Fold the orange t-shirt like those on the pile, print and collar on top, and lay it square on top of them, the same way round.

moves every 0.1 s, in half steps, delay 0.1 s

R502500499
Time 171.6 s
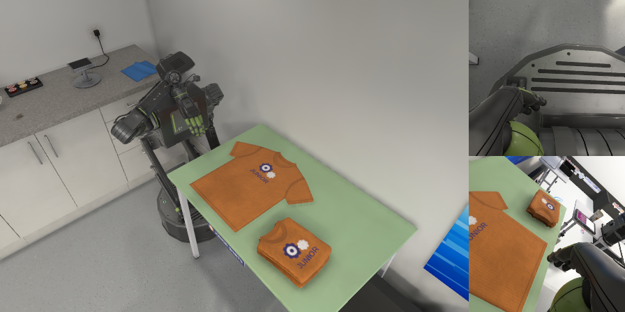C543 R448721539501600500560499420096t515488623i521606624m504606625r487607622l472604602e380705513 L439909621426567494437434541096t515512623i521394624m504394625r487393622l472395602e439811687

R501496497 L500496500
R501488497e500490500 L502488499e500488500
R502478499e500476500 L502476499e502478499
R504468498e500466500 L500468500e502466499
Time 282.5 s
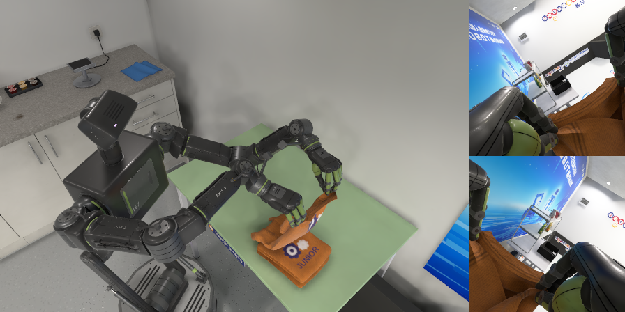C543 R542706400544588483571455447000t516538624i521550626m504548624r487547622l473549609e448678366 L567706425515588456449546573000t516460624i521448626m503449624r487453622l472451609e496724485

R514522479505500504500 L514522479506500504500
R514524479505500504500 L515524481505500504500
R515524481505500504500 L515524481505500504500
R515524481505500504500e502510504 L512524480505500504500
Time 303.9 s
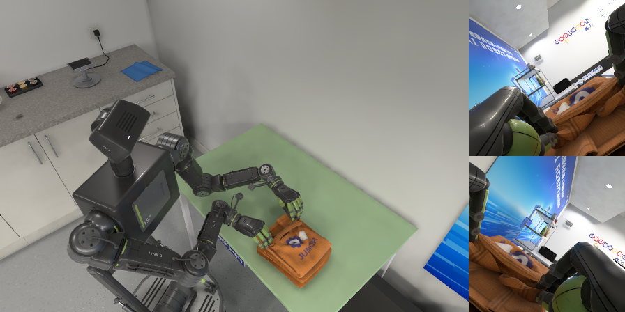C543 R522773424561572467559431459000t516538624i521550626m504548624r487547622l473549609e456739378 L547773449532573439460568561000t516459624i521448626m503449624r487453622l472451609e453772496

hold
hold
R499498498
hold
R498498496
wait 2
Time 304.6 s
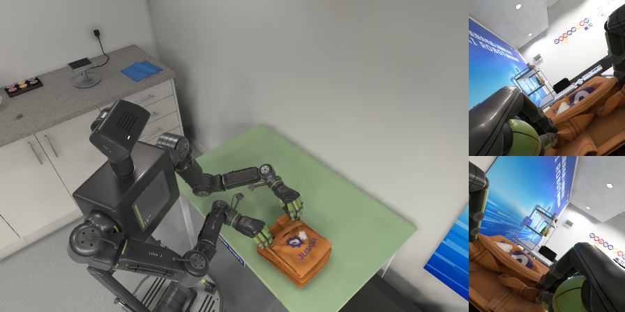C543 R522773424560572467560431459000t516538624i521550626m504548624r487547622l473549609e456739378 L547773448532573439460568561000t516459624i521448626m503449624r487453622l472451609e453772496

hold
Rt505536480i497478489m500493496r500502500l499502500 Lt505466480i498522489m501507496r500498500l500498501
Rt502516492i499496497m500507500r500508500l498510501 Lt502486493i499505497m501495500r500492500l498490502
Rt500491500i500517501m500522502r499526502l498523501 Lt500512500i500485500m501483501r498477501l499479501
Rt500480501i499522501m501526502r500525500l500525500 Lt499523501i500479499m501479501r499473501l500477500
Rt500475502i499522500m501522501 Lt500528502i500478499m500479501r501481500l501484499
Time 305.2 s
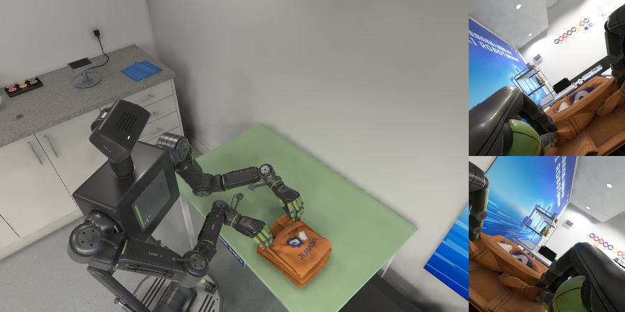C543 R522773424560572467560431459000t515540622i521553626m503555624r487556622l471559610e456739378 L547773448532573439460568561000t515458622i521445626m504443625r487445622l470442611e453772496

Rt500484501i500515499m501511500r501508498l501509499 Lt499517501i500486499m500489500r502490499l501492499
Rt500495500i500506499m500503500l501503499 Lt500506500i500495500m500496500l501495499
Rt500499500 Lm500501500
Ri500499500 Lt500499500i500501500m500501500
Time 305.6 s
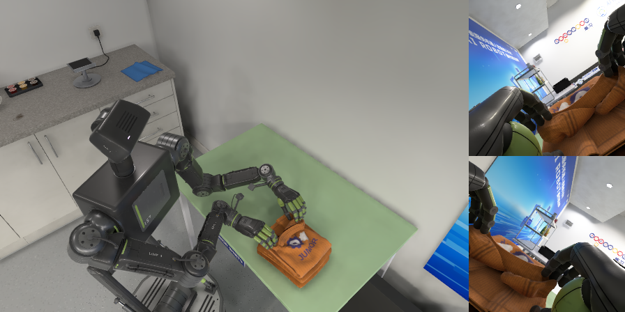C543 R522773424560572467560431459043t515518624i521576625m504576625r487575621l472577609e456739378 L547773448532573439460568561044t515482624i521424625m504424625r488425622l472425610e453772496

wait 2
Rt499499500
R498498501 L496496500
R496496502501500502500e497506504 L496494500
R495494503502500504500e494512501 L495494503501500502500
